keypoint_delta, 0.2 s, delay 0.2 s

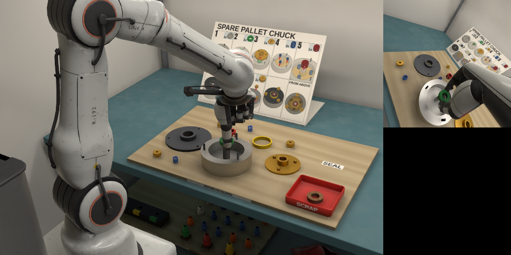R 62 678 1146, 0 100 0, 5 0 100, 18, tips 21 39 177, 22 93 178, 9 63 91, -15 60 82, -31 58 74. Base. Camera 776, -3 49 87, 100 6 0

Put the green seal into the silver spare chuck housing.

R500510500501500516499500485t501506499i501494499m500500501r500500500l501500500 B500500500
